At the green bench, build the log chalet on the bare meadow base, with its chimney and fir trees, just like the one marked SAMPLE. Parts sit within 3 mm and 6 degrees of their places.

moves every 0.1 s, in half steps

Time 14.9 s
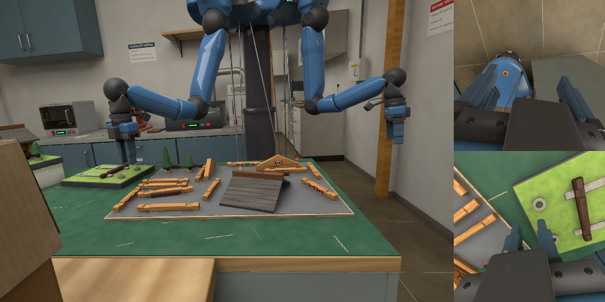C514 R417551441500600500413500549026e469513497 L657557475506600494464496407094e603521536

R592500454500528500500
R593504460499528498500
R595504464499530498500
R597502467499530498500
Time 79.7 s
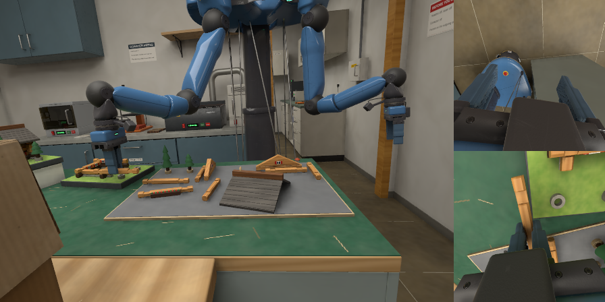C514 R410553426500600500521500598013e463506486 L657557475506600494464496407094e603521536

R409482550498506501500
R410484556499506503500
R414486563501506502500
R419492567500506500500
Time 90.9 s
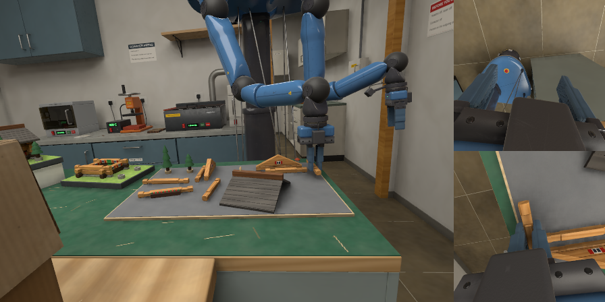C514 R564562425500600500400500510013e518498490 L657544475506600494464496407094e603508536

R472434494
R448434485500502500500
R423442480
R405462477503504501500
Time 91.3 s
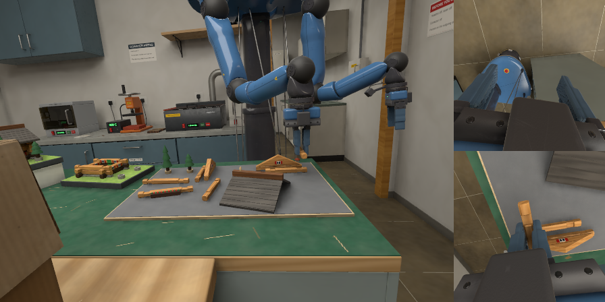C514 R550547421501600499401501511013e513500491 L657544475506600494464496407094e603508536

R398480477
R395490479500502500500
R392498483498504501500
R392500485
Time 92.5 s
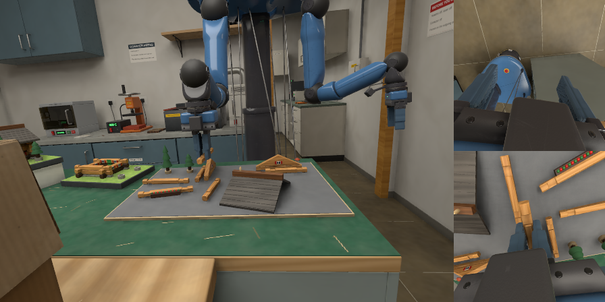C514 R479545417501600500402501518013e491503494 L657544475506600494464496407094e603508536

R394498515498504501500
R394500519501504502500
R394500524501504502500
R397498527
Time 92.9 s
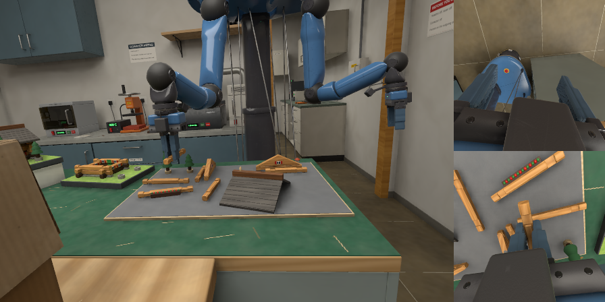C514 R455545422501600500402501521013e484502495 L657544475506600494464496407094e603508536

R398498529499502503500
R398498533501504502500
R399500538500504500500
R401498541500504500500
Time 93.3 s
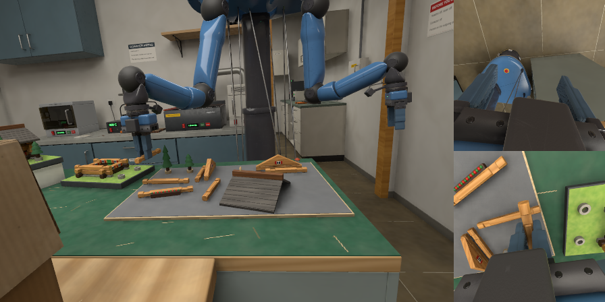C514 R435545428501600499403501523013e476501495 L657544475506600494464496407094e603508536

R403498544
R401500546501504502500
R403502549
R407504551499502503500
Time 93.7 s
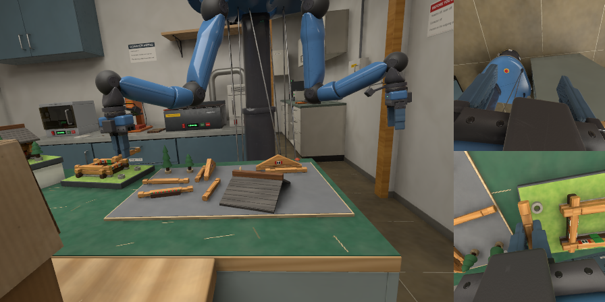C514 R414545439501600500403501526013e468499496 L657544475506600494464496407094e603508536

R410508552499504503500
R425514547
R442520536
R466522521
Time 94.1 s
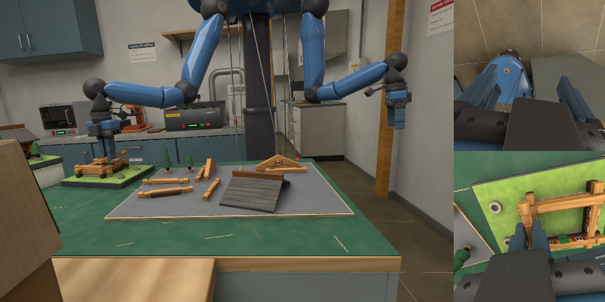C514 R396549450500600499404500527013e460497498 L657544475506600494464496407094e603508536

R486518508
R497510502
hold
hold
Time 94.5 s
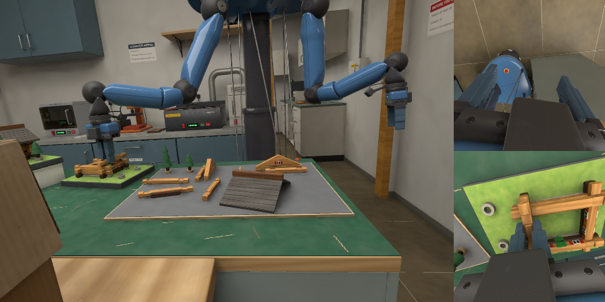C514 R395551450500600500404500527013e459496498 L657544475506600494464496407094e603508536

hold
R503502501500502500500
R502506499
R500510500
R500510500
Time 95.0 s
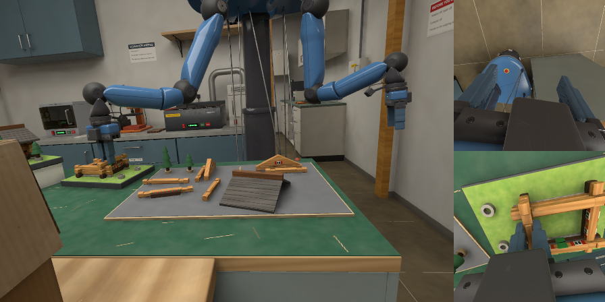C514 R395553450500600500404500528013e459497498 L657544475506600494464496407094e603508536

R500510500
R500510500
hold
hold
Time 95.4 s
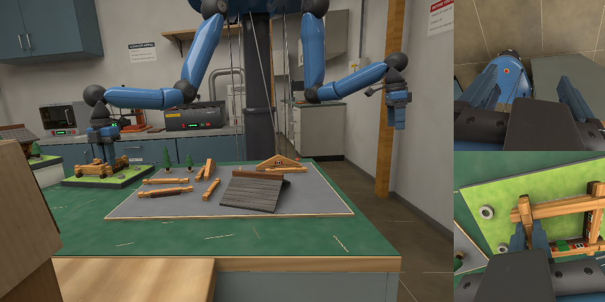C514 R395554450500600500404500528013e459496498 L657544475506600494464496407094e603508536

hold
R500504500500500500513
hold
hold
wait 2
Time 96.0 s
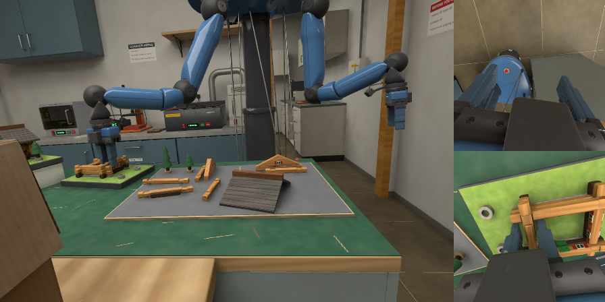C514 R395555450500600500404500528026e459497498 L657544475506600494464496407094e603508536

R500500500
R501490502
R503476501
R515464493
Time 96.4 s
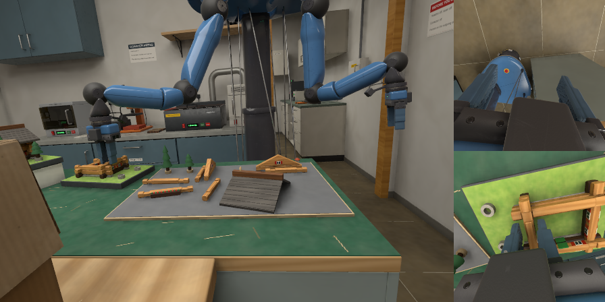C514 R395552450500600500404500528026e459497498 L657544475506600494464496407094e603508536

R535456485
R561460473
R583476462501498497500
R597494458501498497506
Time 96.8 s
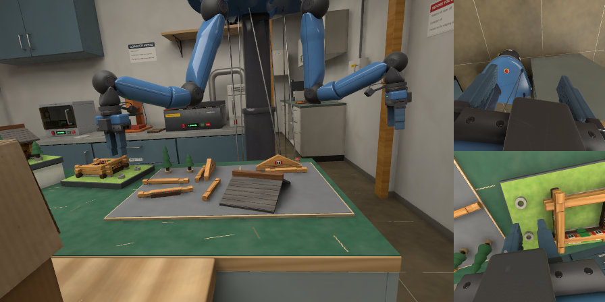C514 R410544443500600500404500527026e466499498 L657544475506600494464496407094e603508536

R601506458500498500500
R600510456500498500500
R600510456
R598512457499498498500
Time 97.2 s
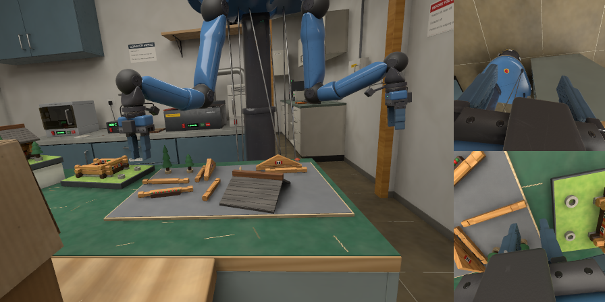C514 R430546435500600500404500527032e476502498 L657544475506600494464496407094e603508536

R598514457
R600514456
R599512454499498498500
R598512457
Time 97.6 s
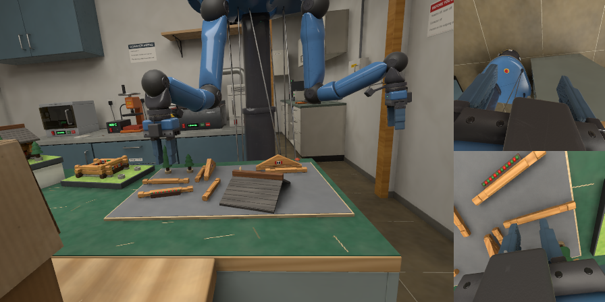C514 R455550424500600500403500525032e483503498 L657544475506600494464496407094e603508536

R598512457500498500500
R600512456500498500500
R598512457499498498500
R590512460
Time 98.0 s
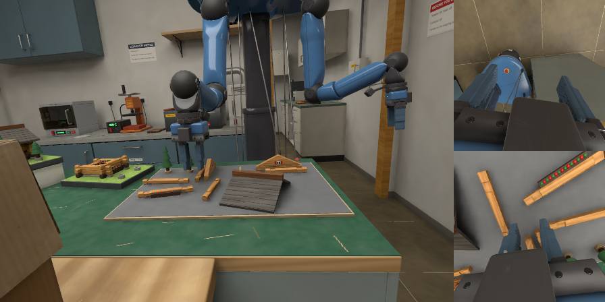C514 R477553414500600500403500524032e489502493 L657544475506600494464496407094e603508536

R576512467499498498500
R555510475
R533510484
R515506493
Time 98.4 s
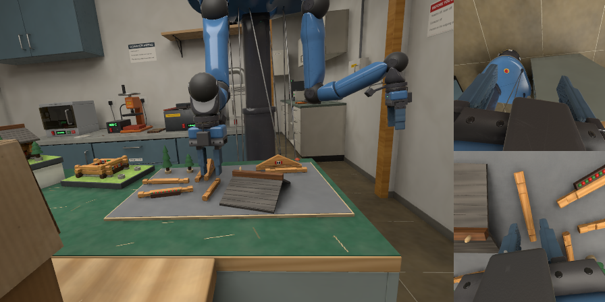C514 R487555409500600500403500523032e492501489 L657544475506600494464496407094e603508536

hold
R500500500
R500500500
hold
R500508496
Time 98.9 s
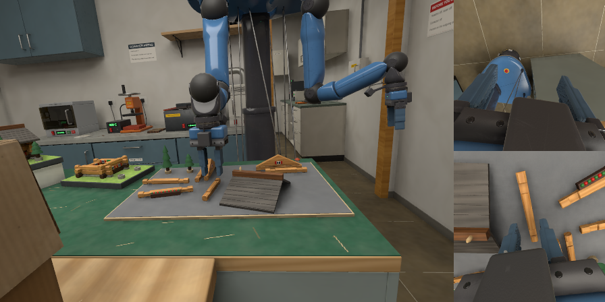C514 R488555409500600499403500523032e492501489 L657544475506600494464496407094e603508536

R495524489
R493536485
R496540490
R500534496500500500485
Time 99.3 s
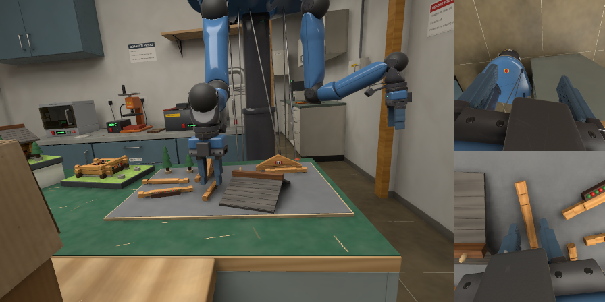C514 R487562407500600500403500523032e492500487 L657544475506600494464496407094e603508536

R499522498
R500510500
hold
hold
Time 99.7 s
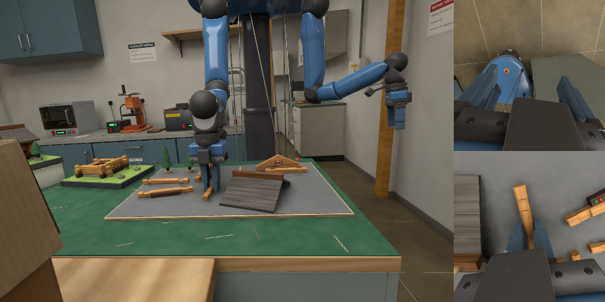C514 R487566406500600500403500523017e492499486 L657544475506600494464496407094e603508536

R500500500500500500483
hold
hold
hold
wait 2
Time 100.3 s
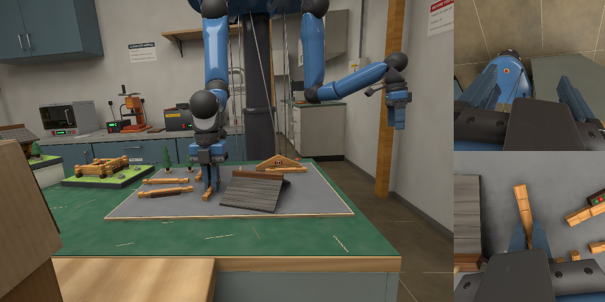C514 R487566406500600499403500523013e492499486 L657544475506600494464496407094e603508536

R498486501
R493474504
R471466514
R448466526
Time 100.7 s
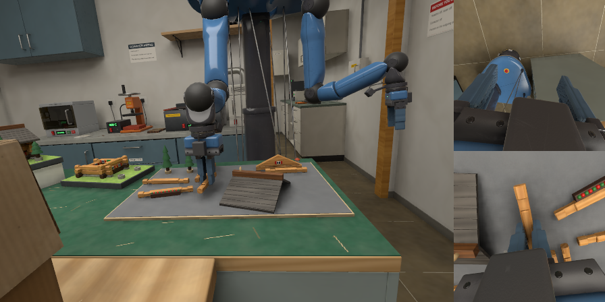C514 R482560408500600499403500523013e491500488 L657544475506600494464496407094e603508536

R426472537
R412480544
R406484545501502502500
R406484545
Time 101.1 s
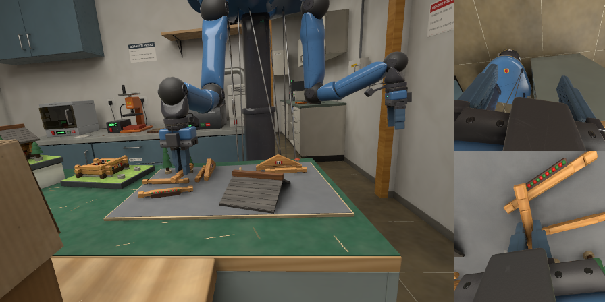C514 R463555418500600499403500524013e486502494 L657544475506600494464496407094e603508536

R407484544
R407484544500502500500
R407482544
R407482544
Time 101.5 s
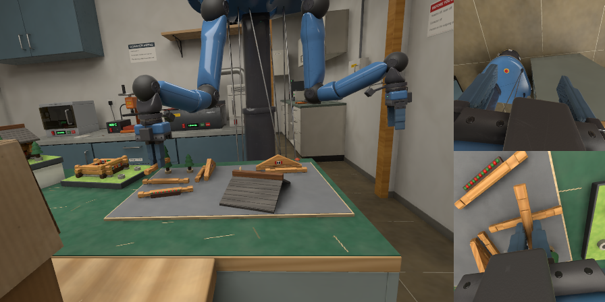C514 R445552427501600499403501525013e481503498 L657544475506600494464496407094e603508536

R407482544501502502500
R407484544
R406484545
R406482545
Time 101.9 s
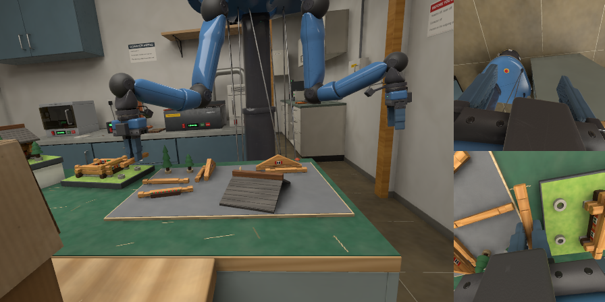C514 R421548438501600499403501526013e474502498 L657544475506600494464496407094e603508536

R407482544
R408484546501502502500
R407482544
R407482544
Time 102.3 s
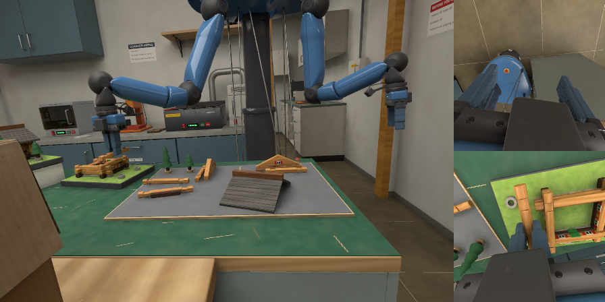C514 R401544448500600500404500526013e463498498 L657544475506600494464496407094e603508536

R407484544
R407488544500502500500
R406498545
R412510544501502502500
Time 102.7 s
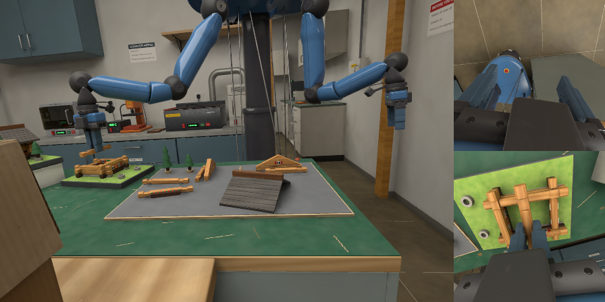C514 R380543458501600500404501527013e450492498 L657544475506600494464496407094e603508536

R431528534
R454540521
R478536509
R494524501
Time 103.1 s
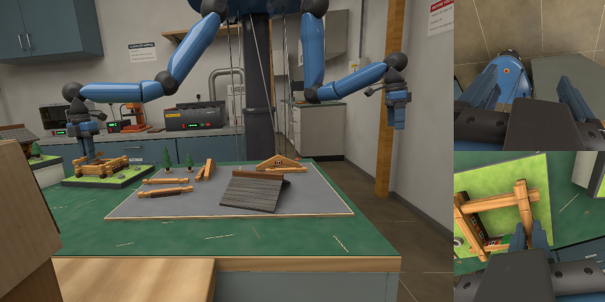C514 R371550462500600500404500528013e442487498 L657544475506600494464496407094e603508536

hold
R503502501
hold
hold
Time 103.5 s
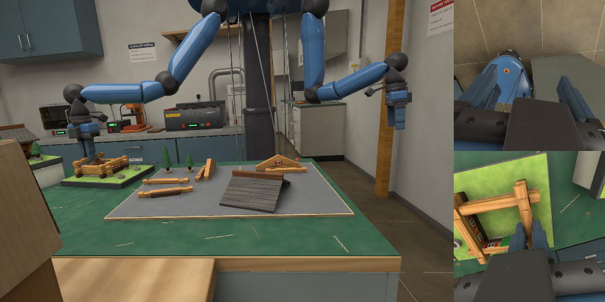C514 R371551462500600500404500528013e443487498 L657544475506600494464496407094e603508536

R502504499
R502508499
R502510499
R500508500
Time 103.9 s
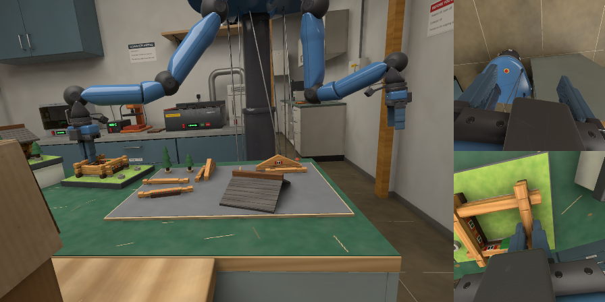C514 R372553462500600500404500528013e443487498 L657544475506600494464496407094e603508536

R500508500
R500510500
hold
hold
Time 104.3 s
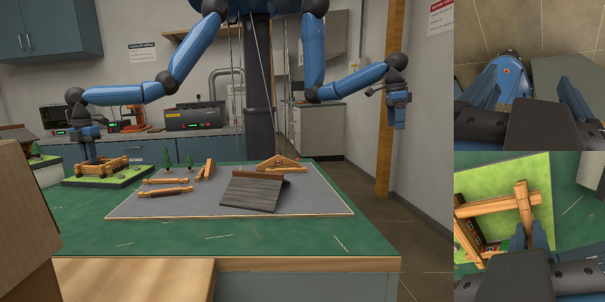C514 R372554462500600500404500528013e443487498 L657544475506600494464496407094e603508536

hold
R499502498
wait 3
R500500500
hold
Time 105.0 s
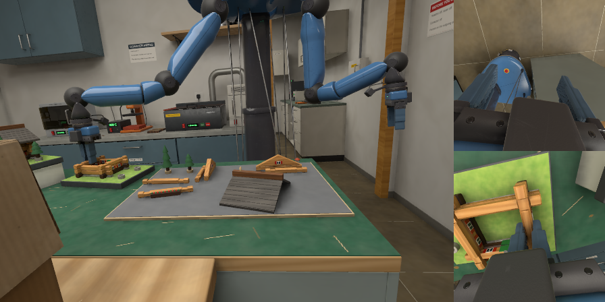C514 R372554462500600500404500528013e442487498 L657544475506600494464496407094e603508536

hold
hold
R500500500500500500513
hold
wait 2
